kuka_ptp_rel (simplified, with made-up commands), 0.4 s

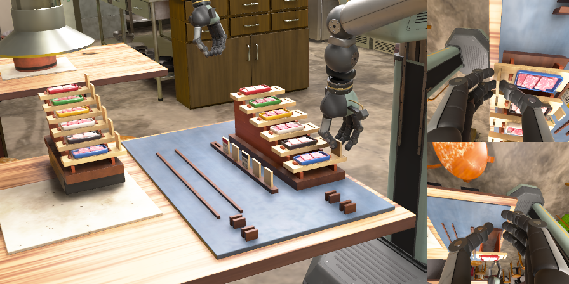R joints 129 71 -128 107 -81 25 -69, 449 -387 233, -6 25 -97, -97 -23 0, 15, tips 0 -17 145, 23 15 146, 0 15 146, -23 15 147. L joints 103 56 -121 128 -62 2 -22, 372 219 97, -10 -17 -98, 99 -2 -10, 0, tips 0 10 146, 23 -16 147, 0 -7 147, -23 -16 147. Torso joints 691. Base. Camera 1160 1335 616, -35 -87 -35, -92 39 -5

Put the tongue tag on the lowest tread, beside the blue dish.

R: GRIP(15.1)
L: PTP_REL {A1 -0.04, A2 0.03, A3 -0.01, A4 -0.01, A5 0.02, A6 -0.04, A7 -0.05}
L: GRIP(13.9)
L: SET_thumb({thumb_x 0.0, thumb_y 7.4, thumb_z 1.4})
L: SET_middle({middle_x 0.0, middle_y -9.5, middle_z 2.9})
